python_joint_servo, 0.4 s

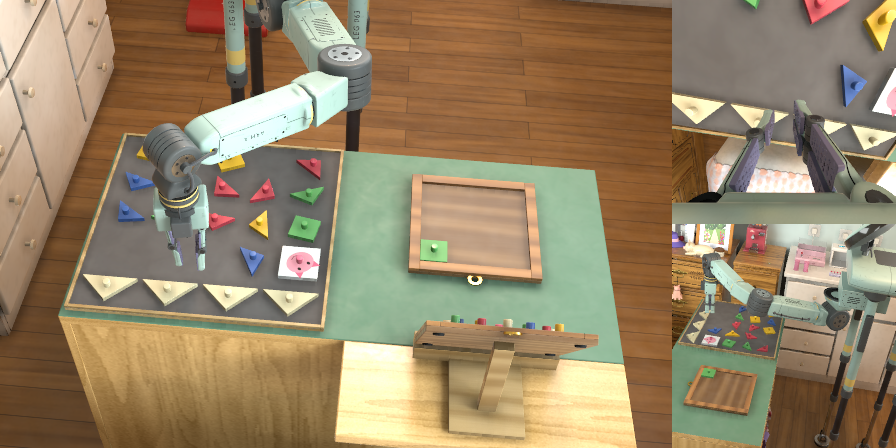R joints -29 102 86 76 79 97 121, 813 -99 817, -1 1 -100, -19 98 1, 24. Torso joints 524. Base. Camera 1782 208 2022, -66 -4 -75, -9 100 3
arm.servo_j([-0.509, 1.774, 1.507, 1.330, 1.384, 1.693, 2.111])
arm.gripper.move(0.024)
torso.move(0.524)
base.move(0.000, 0.000, 0.000)

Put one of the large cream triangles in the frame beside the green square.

arm.servo_j([-0.178, 1.765, 1.550, 1.014, 1.415, 1.695, 2.177])
